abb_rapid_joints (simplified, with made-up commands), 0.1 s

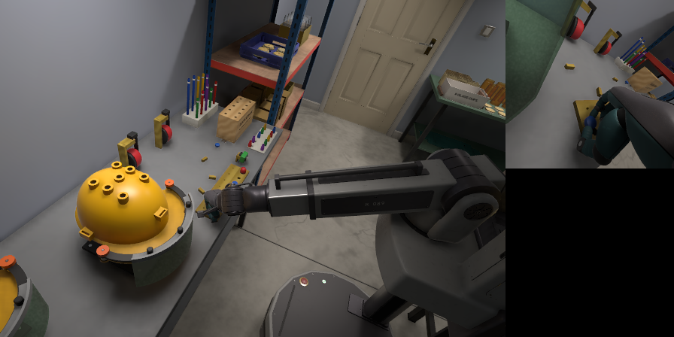R joints -18 69 82 -43 -57 83, 643 93 11, 3 -3 -100, 72 -70 5, 2, tips 18 31 104, 18 63 105, 7 34 81, -8 30 74, -17 31 65. Torso joints 689. Base. Camera 395 671 782, 18 -74 -65, -91 -38 18
MoveAbsJ [-18.4,68.8,81.9,-42.7,-56.6,82.9], v10, fine, tool0;
g_MoveTo 2.0;
Set_thumb [17.9,31.0,104.0];
Set_index [18.4,62.5,104.7];
Set_middle [6.8,33.5,80.9];
Set_ring [-8.5,29.9,73.6];
Set_little [-16.7,31.2,64.5];
Set_torso [688.8];
Set_base [0.0,0.0,0.0];

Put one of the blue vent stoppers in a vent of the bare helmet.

g_MoveTo 0.0;
Set_thumb [17.6,34.5,102.4];
Set_index [19.3,57.0,102.1];
Set_middle [6.8,32.5,76.9];
Set_ring [-8.5,28.9,69.6];
Set_little [-15.8,30.1,60.6];
Set_base [-0.1,-0.2,0.0];
